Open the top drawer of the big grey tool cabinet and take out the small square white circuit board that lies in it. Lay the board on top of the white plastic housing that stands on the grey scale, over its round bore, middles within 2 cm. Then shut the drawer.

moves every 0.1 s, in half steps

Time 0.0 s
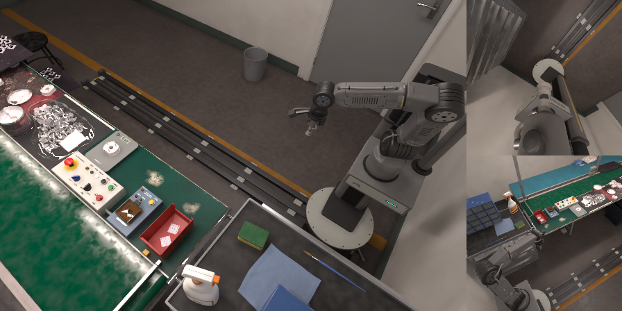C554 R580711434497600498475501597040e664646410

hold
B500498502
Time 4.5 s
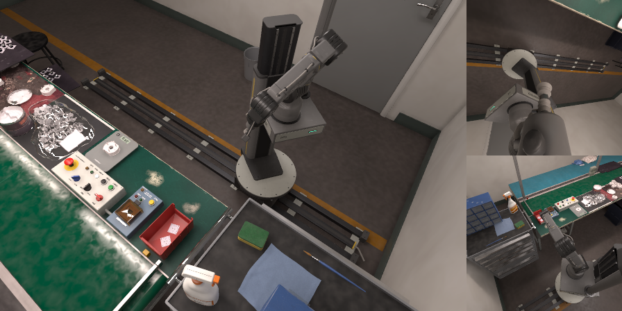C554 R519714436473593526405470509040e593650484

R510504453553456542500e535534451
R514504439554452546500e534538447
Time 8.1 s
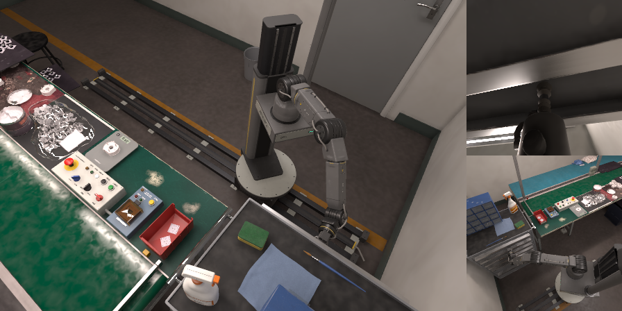C554 R584770334439500421579500439000e603713438

hold
R503500501
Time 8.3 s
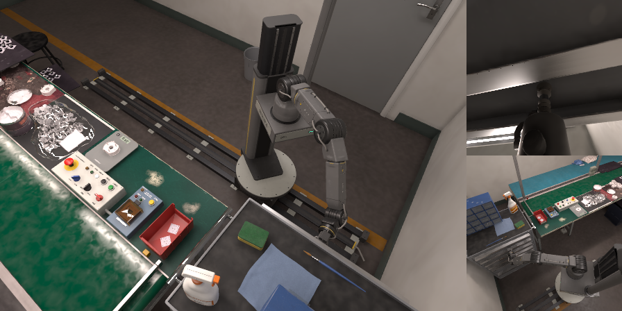C554 R584770334439500420580500439000e603713438

R507500508
R514500517
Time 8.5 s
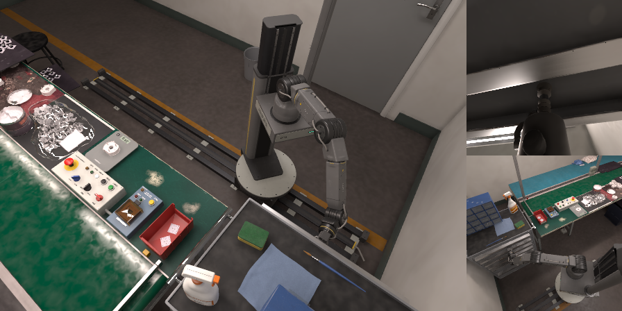C554 R584770335439500421579500439000e603712439

R519500526
R528500535
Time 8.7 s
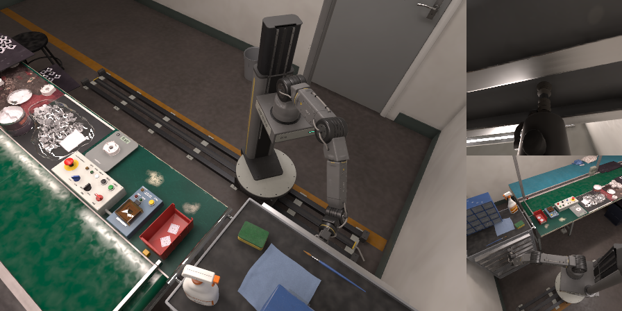C554 R585770337439500421579500439000e604711439

R540502548
R554502565
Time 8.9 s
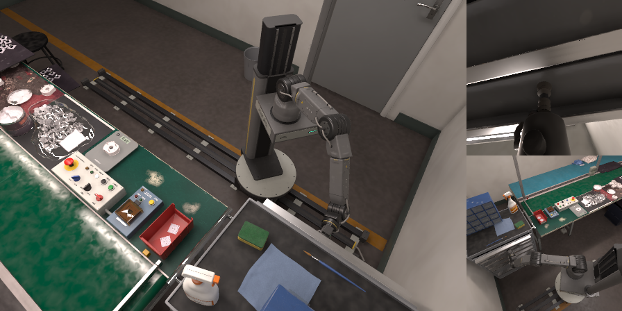C554 R589770342439500421579500439000e606708440

R563502574
R567502579
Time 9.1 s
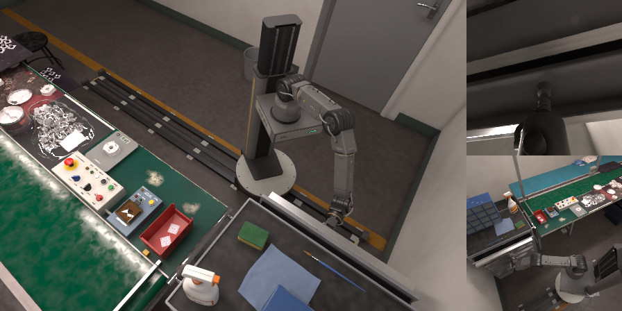C554 R596770351439500421579500439000e611704443

R567502579
R565502578
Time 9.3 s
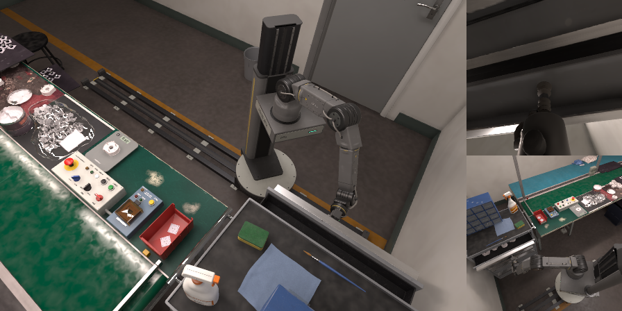C554 R602770359439500421579500439000e615700446

R565502578e529476526
R567502579e529480524
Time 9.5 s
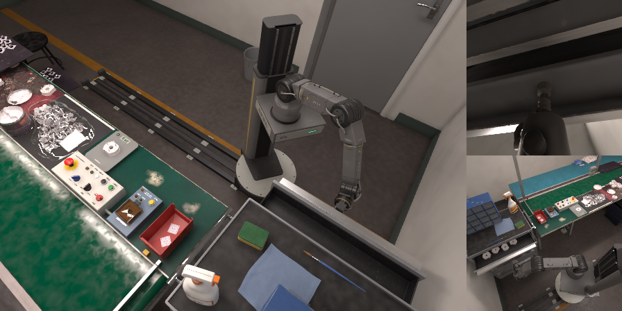C554 R609770368439500421579500439000e618697449

R567502579
R565502580
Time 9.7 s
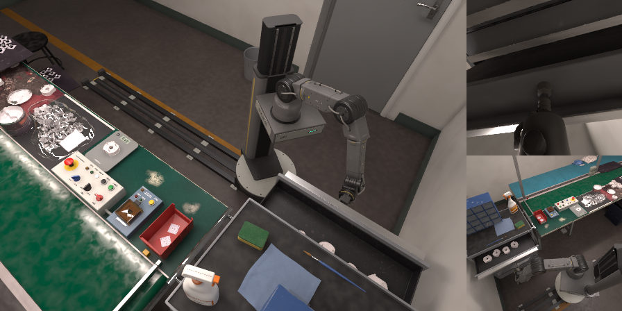C554 R615770376439500421579500439000e621695452

R565502580
R565502580
